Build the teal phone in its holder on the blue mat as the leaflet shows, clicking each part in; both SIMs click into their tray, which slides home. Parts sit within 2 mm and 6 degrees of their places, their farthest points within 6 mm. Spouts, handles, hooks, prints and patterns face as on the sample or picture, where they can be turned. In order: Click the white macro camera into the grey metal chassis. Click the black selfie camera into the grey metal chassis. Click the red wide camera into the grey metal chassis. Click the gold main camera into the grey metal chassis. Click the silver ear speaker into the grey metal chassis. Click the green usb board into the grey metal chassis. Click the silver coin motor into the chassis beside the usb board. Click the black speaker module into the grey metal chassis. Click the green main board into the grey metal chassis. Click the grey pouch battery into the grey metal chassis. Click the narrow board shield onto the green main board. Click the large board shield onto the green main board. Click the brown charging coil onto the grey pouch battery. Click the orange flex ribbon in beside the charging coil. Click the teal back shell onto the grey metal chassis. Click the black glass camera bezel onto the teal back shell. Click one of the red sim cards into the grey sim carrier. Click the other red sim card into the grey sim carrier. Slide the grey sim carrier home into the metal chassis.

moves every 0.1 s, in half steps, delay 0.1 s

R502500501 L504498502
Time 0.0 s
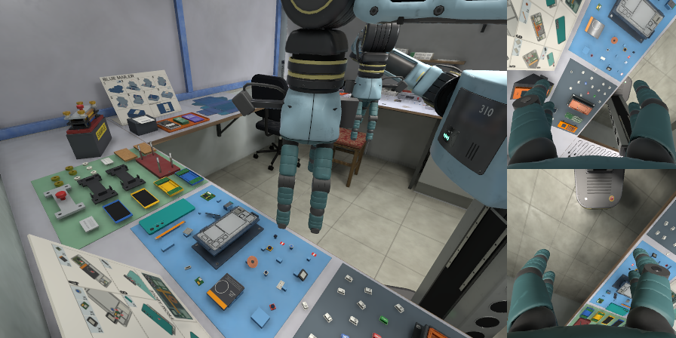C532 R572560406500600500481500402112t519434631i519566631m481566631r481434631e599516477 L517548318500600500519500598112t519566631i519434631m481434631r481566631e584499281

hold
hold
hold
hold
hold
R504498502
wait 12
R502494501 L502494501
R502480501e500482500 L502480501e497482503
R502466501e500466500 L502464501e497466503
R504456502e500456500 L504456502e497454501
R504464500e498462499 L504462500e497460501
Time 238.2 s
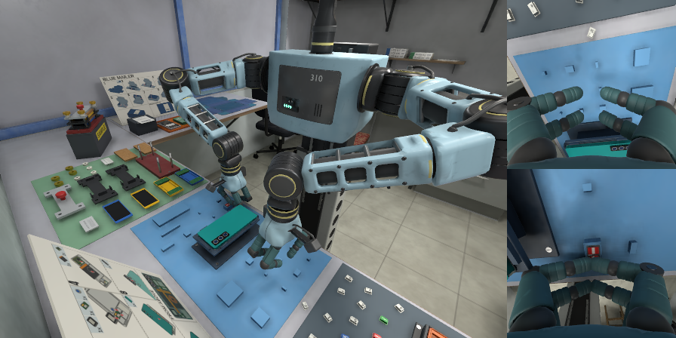C532 R485627403506600506431500573000t519495606i519505606m481505609r481494609e435542452 L515611337500600501422501438019t519518610i519482609m481482609r481518609e585532325

hold
R493510497
R493508497
R493504497
R493500497
R491498496504508495500
R491496496
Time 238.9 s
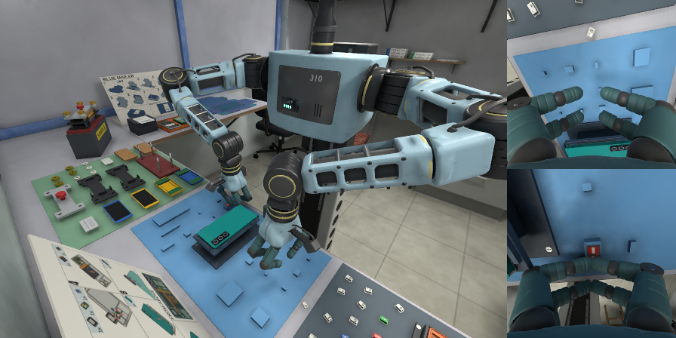C532 R485626403506600507431499573000t519495607i519506607m481505609r481494609e435542452 L514611337501600501422501438019t519518610i519482609m481482609r481518609e585532325

R491494496
R491492496
R492490494
R492488494
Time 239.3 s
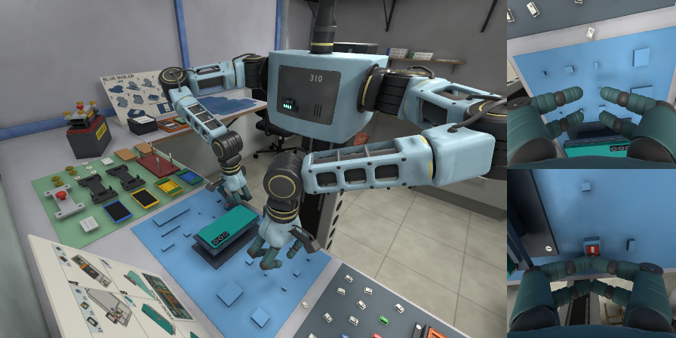C532 R485626404506600507432499573000t519495608i519506608m481505609r481494609e434542453 L514611337501600501422501438019t519518610i519482609m481482609r481518609e585532325

R494484493t500501499i500496498m500496497r500504497
R497484497t500497500i500501499m500501499r500499499
R503482499t500495500i500504500m500505500r500496500
R503482503t500496500r500496500
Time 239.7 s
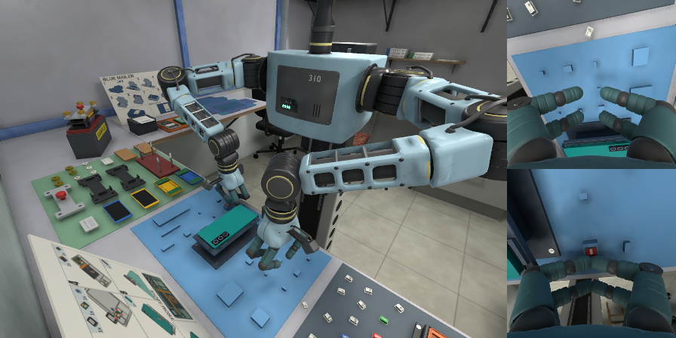C532 R484624402508599507434500575000t519493609i519507609m481507609r481493609e434541454 L514612337501600501422501438019t519518610i519482609m481482609r481518609e585532325

R503486503
R501492503
hold
hold
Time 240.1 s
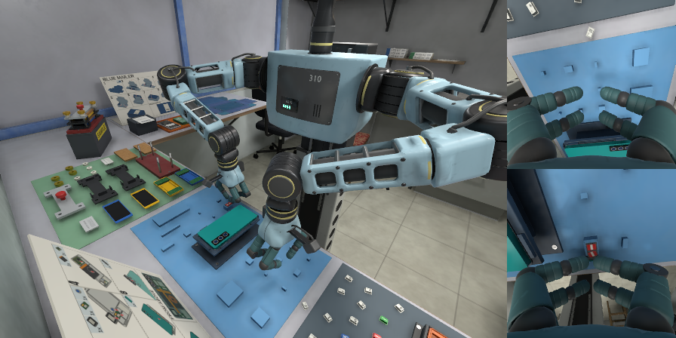C532 R484621403508599507434500575004t519490609i519510609m481510609r481490609e434540454 L514611337501600501422501438019t519518610i519482609m481482609r481518609e585532325

hold
hold
R502494501500504500500
R502488501501512498500t500498500i500502500m500502500r500498500
R505478498505532493500
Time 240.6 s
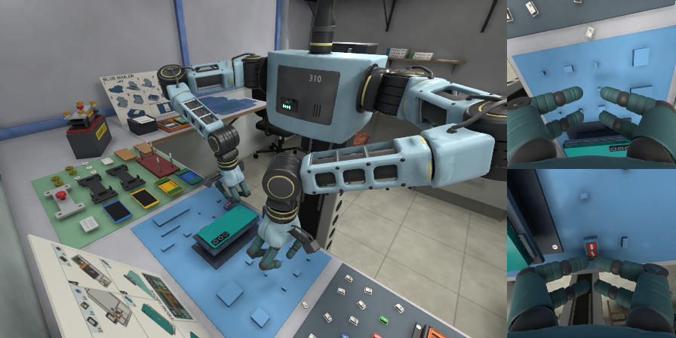C532 R484621403508599507435500576005t519489609i519510609m481511609r481489609e434540454 L514611337501600501422501438019t519518610i519482609m481482609r481518609e585532325

R509474495507554488500
R510476491508580482500
R509482489509598475500e494506534
R507490488506610472500
